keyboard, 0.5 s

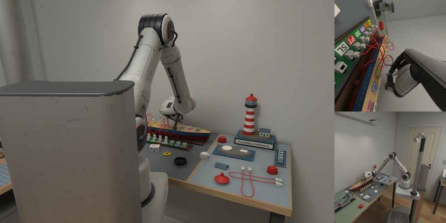R 37 434 1280, 32 64 70, -82 -18 54, 0, tips 24 53 154, 26 80 157, 9 64 88, -14 62 78, -31 60 71. Base. Camera 534, -1 29 96, 100 2 0

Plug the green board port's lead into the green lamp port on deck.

> f11 s2 i4 q3 l1 little 0 -1 1
